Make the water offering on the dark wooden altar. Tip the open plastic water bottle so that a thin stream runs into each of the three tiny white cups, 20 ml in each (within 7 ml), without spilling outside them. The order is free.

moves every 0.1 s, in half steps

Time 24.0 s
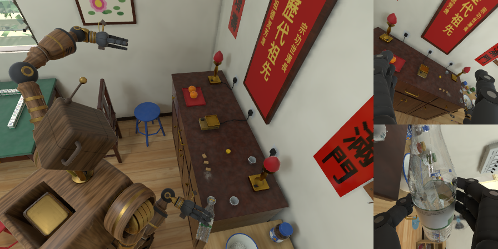C550 R535779326587514452503403478056t500461645i523534646m500535646r477535646e435790288 L421649518596524510522448417126t500576645i523426647m500426647r477426647e333639433

hold
hold
R498498498
hold
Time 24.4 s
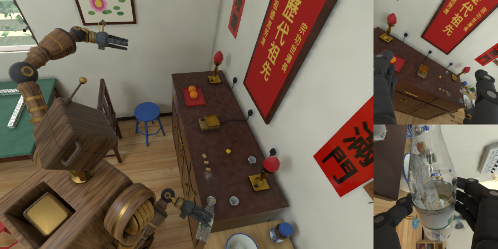C550 R535779326586514452503403478056t500461645i523534646m500535646r477535646e435790288 L421649518596524510522448417126t500576645i523426647m500426647r477426647e333639432

hold
hold
hold
hold
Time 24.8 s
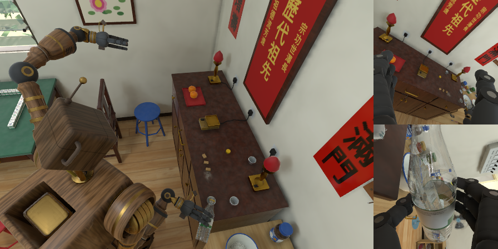C550 R535779326586514452503403478056t500461645i523534646m500535646r477535646e434790288 L421649518596524510522448417126t500576645i523426647m500426647r477426647e333639432

hold
hold
hold
hold
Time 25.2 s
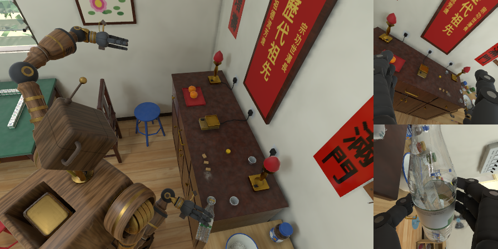C550 R535779326586514452503403478056t500461645i523534646m500535646r477535646e434790288 L421649518596524510522448417126t500576645i523426647m500426647r477426647e333639432

hold
hold
hold
hold
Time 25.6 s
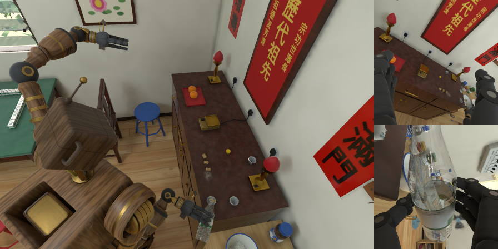C550 R535779326586514452503403478056t500461645i523534646m500535646r477535646e435790288 L421649518596524510522448417126t500576645i523426647m500426647r477426647e333639432

R498498498 L496498497
hold
L502500500
hold
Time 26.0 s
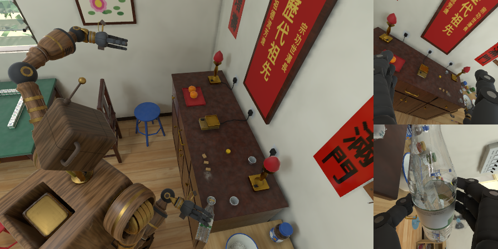C550 R535779326586514452503403477056t500461645i523534646m500535646r477535646e435790287 L421649518596524510522448417126t500576645i523426647m500426647r477426647e333639432

hold
hold
L498498498
hold
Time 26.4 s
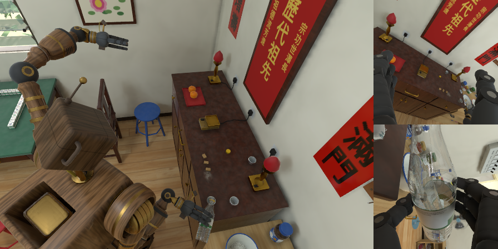C550 R535779326586514452503403478056t500461645i523534646m500535646r477535646e435790287 L421649518596524510522448417126t500576645i523426647m500426647r477426647e334639433

L496500499
hold
hold
hold
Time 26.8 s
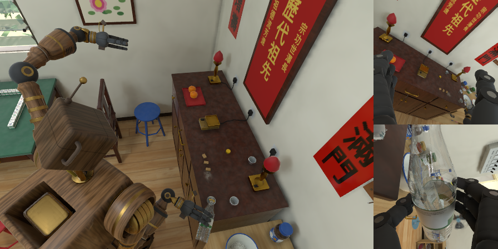C550 R535779326586514452503403478056t500461645i523534646m500535646r477535646e435790288 L421649518596524510522448417126t500576645i523426647m500426647r477426647e333639432

hold
L500498500
hold
hold
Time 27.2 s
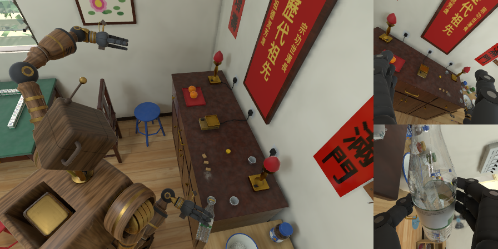C550 R535779326586514452503403478056t500461645i523534646m500535646r477535646e435790288 L421649518596524510522448417126t500576645i523426647m500426647r477426647e333639433

hold
hold
hold
hold
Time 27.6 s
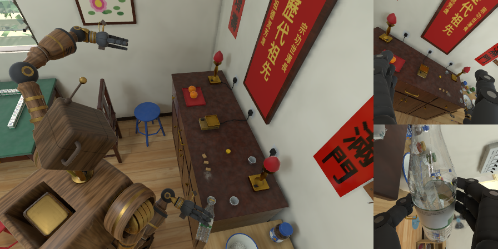C550 R535779326586514452503403478056t500461645i523534646m500535646r477535646e435790288 L421649518596524510522448417126t500576645i523426647m500426647r477426647e333639433

hold
hold
hold
hold
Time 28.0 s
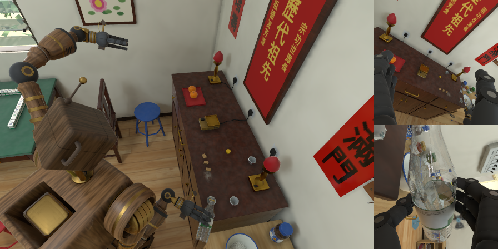C550 R535779326586514452503403478056t500461645i523534646m500535646r477535646e435790288 L421649518596524510522448417126t500576645i523426647m500426647r477426647e333639433

hold
hold
hold
hold
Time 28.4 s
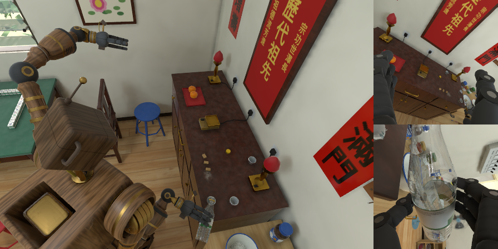C550 R535779326586514452503403478056t500461645i523534646m500535646r477535646e435790288 L421649518596524510522448417126t500576645i523426647m500426647r477426647e333639433

hold
hold
hold
hold
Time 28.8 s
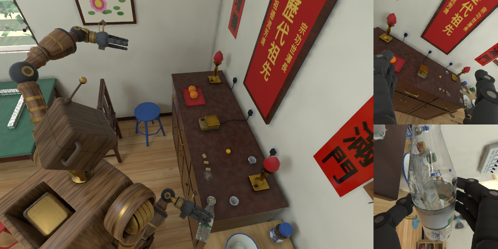C550 R535779326586514452503403478056t500461645i523534646m500535646r477535646e435790288 L421649518596524510522448417126t500576645i523426647m500426647r477426647e333639433

hold
hold
hold
hold
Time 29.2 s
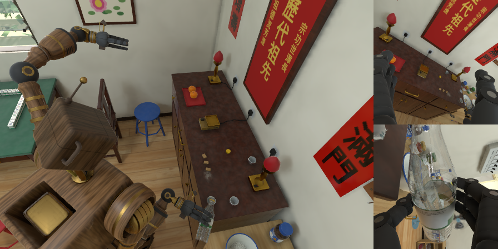C550 R535779326586514452503403478056t500461645i523534646m500535646r477535646e434790287 L421649518596524510522448417126t500576645i523426647m500426647r477426647e333639433

hold
hold
L498500502
hold
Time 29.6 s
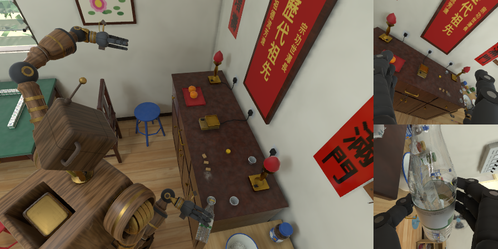C550 R535779326586514452503403478056t500461645i523534646m500535646r477535646e434790288 L421649518596524510522448417126t500576645i523426647m500426647r477426647e333639433

L498500500
hold
hold
R498498498
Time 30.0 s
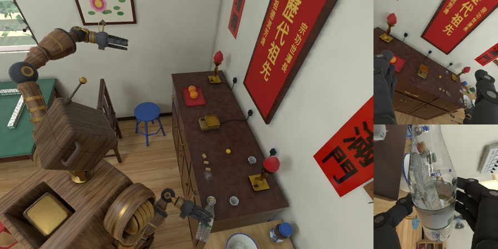C550 R535779326586514452503403478056t500461645i523534646m500535646r477535646e435790288 L421649518596524510522448417126t500576645i523426647m500426647r477426647e333639433

hold
hold
hold
hold
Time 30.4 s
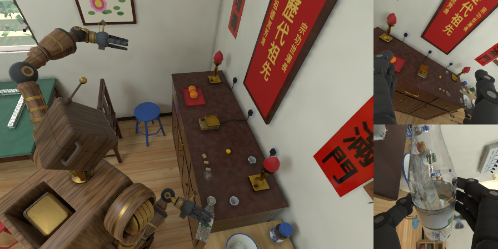C550 R535779326586514452503403478056t500461645i523534646m500535646r477535646e434790288 L421649518596524510522448417126t500576645i523426647m500426647r477426647e333639433

hold
hold
hold
hold
